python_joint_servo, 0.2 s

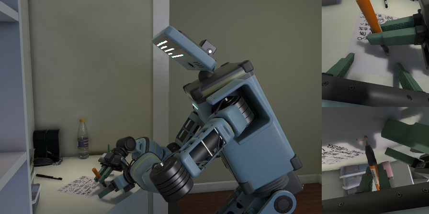R joints 54 2 -33 93 39 -57 -23, 568 73 58, 45 74 -50, -85 53 1, 14. L joints 84 41 -90 116 7 -53 -110, 525 83 16, 70 -37 -61, -47 -88 0, 96. Torso joints 379. Base. Camera 326 1211 506, -1 -99 -13, -100 1 0
right.servo_j([0.948, 0.040, -0.583, 1.631, 0.680, -0.999, -0.406])
right.gripper.move(0.014)
left.servo_j([1.471, 0.721, -1.577, 2.027, 0.119, -0.925, -1.912])
left.gripper.move(0.096)
torso.move(0.379)
base.move(0.000, 0.000, 0.000)

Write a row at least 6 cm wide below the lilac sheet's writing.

right.servo_j([0.962, 0.053, -0.571, 1.626, 0.707, -1.004, -0.419])
right.gripper.move(0.000)
left.servo_j([1.472, 0.717, -1.584, 2.016, 0.135, -0.923, -1.917])
